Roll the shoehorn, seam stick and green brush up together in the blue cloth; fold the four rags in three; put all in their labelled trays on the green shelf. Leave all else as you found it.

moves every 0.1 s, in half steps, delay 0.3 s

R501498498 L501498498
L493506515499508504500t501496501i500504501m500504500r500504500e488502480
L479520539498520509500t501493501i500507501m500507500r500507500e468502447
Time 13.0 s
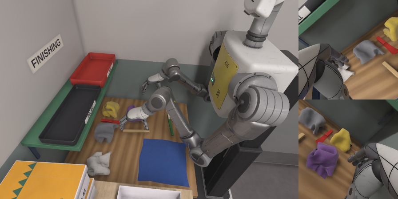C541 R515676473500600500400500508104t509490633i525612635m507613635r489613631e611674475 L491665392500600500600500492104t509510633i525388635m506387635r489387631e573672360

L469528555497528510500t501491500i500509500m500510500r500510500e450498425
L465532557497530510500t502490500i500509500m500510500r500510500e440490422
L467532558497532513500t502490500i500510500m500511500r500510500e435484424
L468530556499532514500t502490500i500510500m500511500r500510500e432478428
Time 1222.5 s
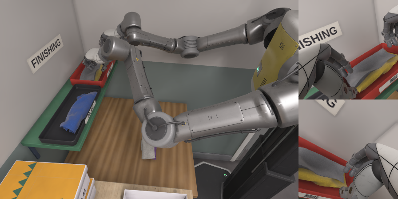C541 R451603471480596518411475537033t515526634i525575635m507575635r488576632e563595473 L447604429489592538591525467032t515473634i525425635m506425635r489424631e518598330

R552504460503504505500t500499500m500501500r500501500e521528496 L554504461499502507500i500499500m500499500r500499500
R548512459500500500500 L554510464499500502500
R544522461497494495500t500499500i500501500 L553520462497494495500t500501500m500499500r500499500
R541536461495492491500 L551534461495492491500
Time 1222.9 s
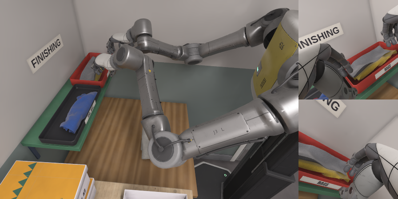C541 R462604463476595521413469539035t514525634i525576635m507576635r488577632e570605472 L458605421484590540589531466035t514475634i525424635m506424635r488423631e523606319

R540548463495492491500t500499500m500501500r500501500 L551546461492490491500i500499500e525526471
R540562463496492492500 L551560461492490491500e532530469
R541572461496492492500i500501500 L551568461493490492500t500501500m500499500r500499500
R538578461496492492500 L550574463493492492500
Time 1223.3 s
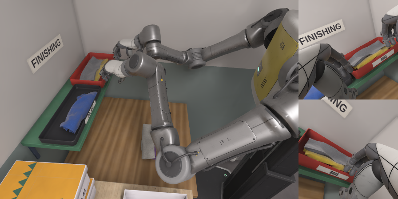C541 R471609455476595519412471537036t514525634i525577635m507577635r488577632e574611471 L468609413484591538590529469037t514476634i525423635m506423635r488422631e529612312

R537582463495492491500t500499500 L548578464493492492500
R534584466495492491500e537532491 L544580466495490491500
R534584470496492492500m500501500r500501500e537530496 L542580469495490491500t500501500i500499500
R534580473495490493500e537528496 L541578474492490491500
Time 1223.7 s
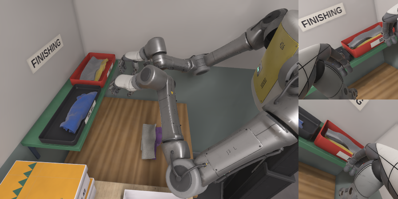C541 R478621448480597516409476533038t514524634i525578635m507578635r488578632e582619468 L477620406486593534593524474038t514476634i525422635m506422635r488422632e538620306

R534576476493490492500e537526496 L540574475492492491500
R533570480495492491500 L537570479493492489500
R532568482493492489500 L536568480493492489500
R533570480493490489500 L535568482493492489500e531518494
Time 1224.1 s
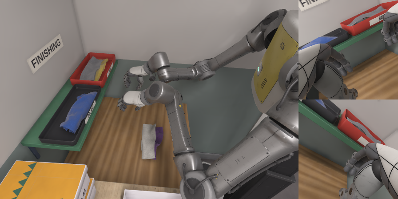C541 R486641440486598511405483528039t514523634i525578635m507579635r488579632e590626466 L487639398490595528597516480039t514477634i525421636m506422635r488421632e549627301

R535572482493490489500 L535572482493492489500e531516494
R536574483494490488500 L535574482493492489500e532516495
R536574483494490488500 L535576482494492488500e534516499
R535574484493492489500 L534578483494492488500e533516500
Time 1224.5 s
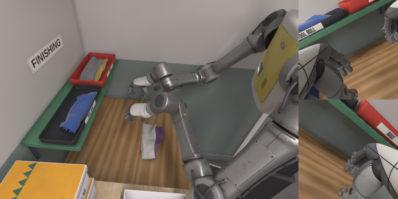C541 R492657435493600506403492522039t514523634i525578635m507579635r488579632e597631465 L495654393496597524599508485040t514477634i525421636m506422635r488421632e557632299

R534572483493492489500 L532574485493492489500e530514504
R532572485493490489500 L531572486493492489500e526514505
R530568485493490489500 L528572487493492489500e524512509
R526564490493492489500 L526568487494492488500e520512510
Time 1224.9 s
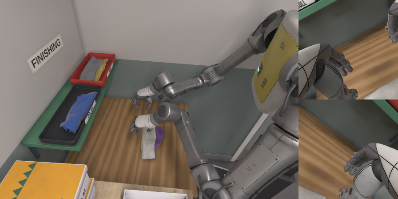C541 R500672431501600502401501515039t514523634i525578635m507579635r488579632e604634465 L502671389503598519600499491040t514477634i525421636m506422635r488421632e564636298

R523560490493490489500 L524562489494492488500e517510514
R522556492493490489500 L520558490493492489500e512508517
R518548494493490489500 L516552492493492489500e505506519
R514540496493492489500 L511544496493492489500
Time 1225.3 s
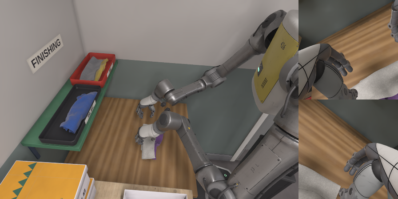C541 R506687428509600498401509509039t514523634i525578635m507579635r488579632e607636464 L508686386510598515599490497040t514477634i525421636m506422635r488421632e570638299

R507534498495492491500 L507538498493492489500
R504530498 L503530500
R503526500500498497500 L503526500500498497500
R504522501 L504524498
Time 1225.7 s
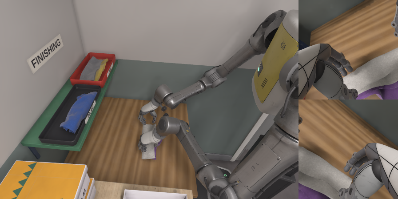C541 R510698427517598494402518501039t514523634i525578635m507579635r488579632e607636464 L511698384517598511598482503040t514477634i525421636m506422635r488421632e572640302

R503518500 L504522498
R503516500 L503520500
R503514500 L502516501
R503512500 L502512501
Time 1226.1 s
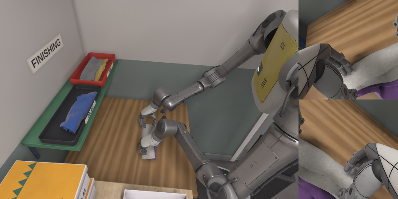C541 R510704426521598493402521498039t514523634i525578635m507579635r488579632e606636463 L512704384521597510598479506040t514477634i525421636m506422635r488421632e573641305

R503508500 L503508500
L503504500
hold
Lm500499500
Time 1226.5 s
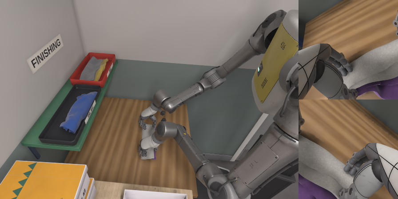C541 R510708426521598493402521498039t514523634i525578635m507579635r488579632e606636462 L512708384520597510598479506039t514477634i525421635m506422635r488421632e574641306

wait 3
R500498500 L500500500i499500500
R499500502 L498502503
hold
R500498500
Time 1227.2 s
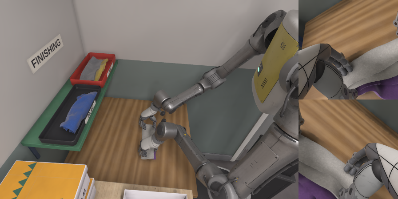C541 R511708426521598493402521498039t514523634i525578635m507579635r488579632e606636461 L512709384520597510598479506040t514477634i525421635m506421635r488421632e574641306

hold
Li501499500
hold
R503498500
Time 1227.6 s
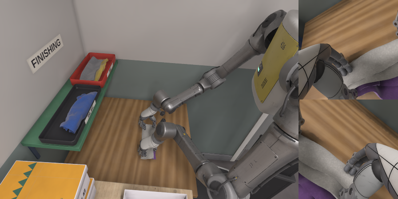C541 R510709427521598493402521498039t514523634i525578635m507579635r488579632e605636461 L511709385520597510598479506039t514477634i524422635m506421635r488421632e573641306

R508498499 L506498499
R514498498 L508498499
R517498498 L510498500
R518498499 L510498500
R516498500 L510500500
R516498500 L508500499
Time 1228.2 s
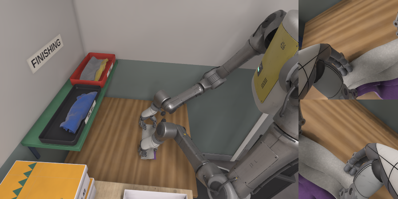C541 R511708426521598493402521498039t514523634i525578635m507579635r488579632e607637462 L512709384520597510598479506040t514477634i525421635m506421635r488421632e574641306

R516498500 L508498499
R516498500 L511498499
R516498500 L511498499
R517498498 L510498500e496498499
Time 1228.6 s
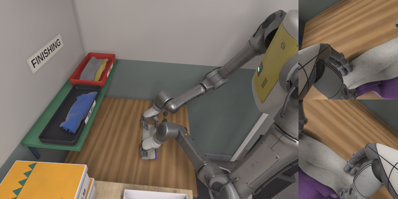C541 R514708426520598493402520498039t514523634i525578635m507579635r488579632e609638462 L514709384520597510598479506040t514477634i525421635m506421635r488421632e575641306

R517498498 L508498499
R515498497 L508498499
R514498498 L508500499
R516498500 L508498499
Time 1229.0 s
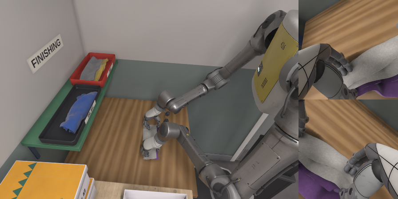C541 R517708426521598494402520498039t514523634i525578635m507579635r488579632e612638463 L515709384520597510598479506040t514477634i525421635m506421635r488421632e576642305

R517498498 L508498499
R516498500 L508498499
R510498500
Li500501501
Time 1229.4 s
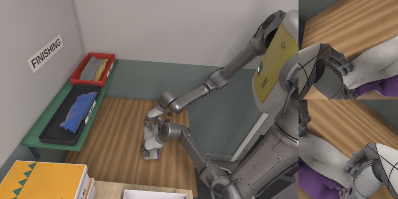C541 R520708426520598493402520498039t514523634i525578635m507579635r488579632e615639463 L517709384520597510598479506040t514477634i525421635m506421635r488421632e576642304

hold
hold
L503498500
hold
R501490498 L503492500i499500499
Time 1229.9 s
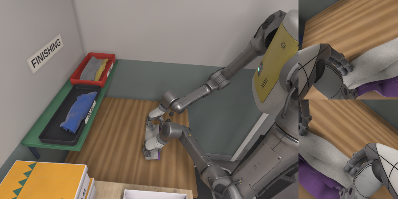C541 R522708426521598493402521498039t514523634i525578635m507579635r488579632e617639464 L518709384520597510598479506040t514477634i525421636m506421635r488421632e577642304

R501484498e494496511 L500484500
R500482500 L500482500i500500499
R499484502 L497484500
R497488500 L497488500
R496492499 L496490499499500502500t500499500r500501500
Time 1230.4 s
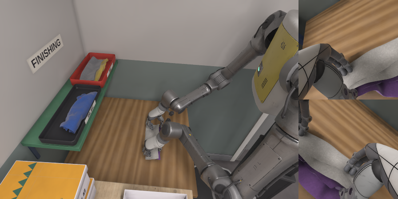C541 R522707425521598493402521498039t514523634i525578635m507579635r488579632e616639465 L518708384520597510598479506040t514477634i524422636m506421635r488421632e577642304

R491494498499500504500 L493494499499500504500m500501500r501500500
R486496499i500501500 L490498500499500507500i500499500r500501500
R477500500501502506500i500500501m500499500 L487500500499502507500i500500501r500499500
R470500499499502507500r500499500 L482502501499502507500i500499500r499500500
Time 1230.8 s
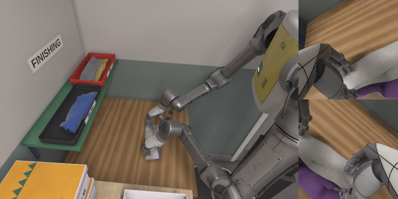C541 R521704426521598493402521498039t514523634i525578635m507579635r488579632e616639465 L517705384520597510598479506040t514477634i525422635m506421635r488421632e576642304

R466502498499500507500t500504500i500498500 L477502500499500507500i500501500
R466502498499500507500t500499500 L478502498499500507500t500499500i500502500r500501500
R466502498499502507500t500500501 L478502498499502507500i500501500
R471502498499502507500t500499500 L481502498501502508500t499500500
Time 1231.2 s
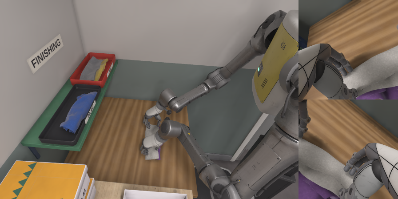C541 R517704425517598493402517499039t514523634i525579636m507578635r488579632e613638464 L514705384516598509598483505039t514476634i525421636m506422635r489421632e575641304

R480502500502500507500 L487502500501500508500m500501500
R488502499502500507500 L494506501499500507500
R496508499 L499508502
R500512500 L500512500
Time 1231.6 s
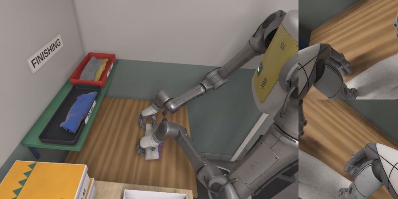C541 R509705425512599492401513500038t514524634i525577635m507578635r488578632e609638461 L508706384511599509599489504037t514476634i525423635m506422635r488422631e574641305

R502516501499500502500 L501516498e493498502
R502518501 L503518500
R501516498 L503514500
R503510500t500501500i500499500m500498500r500498500 L503510500t500498500i500502500m500502500r500502500
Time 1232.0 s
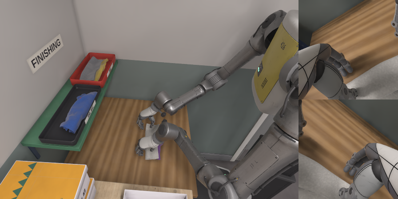C541 R507707425510599493400510500037t514524634i525577635m507578635r488578632e608638460 L507708384508599509600492504037t514476634i525422635m506423635r488422631e574641306

R503504500t500503500i500498500m500499500r500495500 L503506500t500496500m500501500r500504500
Rt500508499i499496499m500498499r500494500 Lt501491498i500504499m500502499r500505500
R504500501500500497500t500502500i500498500m500497500r500498500 L504502501500500500500t500497500i500502500m500502500r500501500
R506498499t500501500i500499500m500499500r500498500 L506502499t500497500m500501500r500503500
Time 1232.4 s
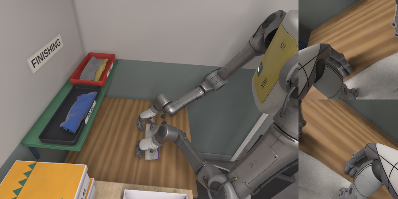C541 R506710425509599493400509500037t514524634i525577635m507577635r488578632e608638459 L507711384508599509600492504037t514476634i525423635m506423635r488423631e574641306

R506498499t500505499i500497500m500498500r500497500 L507502501501500498500t500494499i500503500m500502500r500503500
R506498499t500501500i500498500m500498500r500498500 L507502501t500500501i500502500m500502500
R507498501501500498500t500498500i500501500m499500500r500498500 L507502501t500502500i500499500m500499500
R507498501t500502500i500499500m500499500r500498500 L507502501t500497500i500501500m500501500r500502500
